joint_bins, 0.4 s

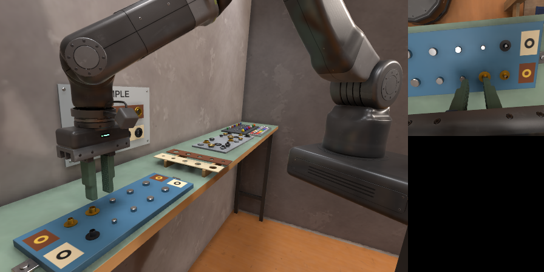R joints -84 63 60 0 57 52, 194 627 52, 0 0 -100, -52 85 0, 24. Torso joints 494. Base. Camera -217 654 244, 83 -51 -22, -51 -86 5

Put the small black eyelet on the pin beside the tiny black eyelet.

150 102 182 128 100 106 55 128 128 128 128
